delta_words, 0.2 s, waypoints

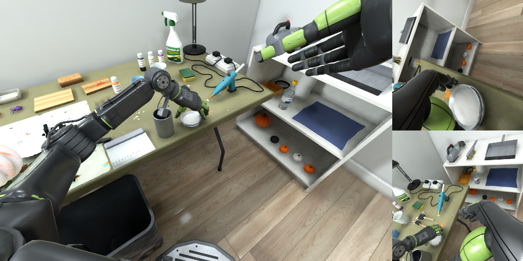R 134 108 264, -64 61 47, 71 23 66, 96, tips 15 -12 123, 21 106 124, 4 106 125, -13 107 122, -28 104 102. L -22 460 502, -5 95 30, -100 -4 -3, 96, tips 15 12 123, 22 -104 125, 4 -106 126, -13 -107 122, -28 -105 102. Camera 493, 0 74 68, 100 0 0

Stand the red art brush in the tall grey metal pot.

R right 0 L up 7 away 1t500500500i500499500m500500500r500501500l500500500
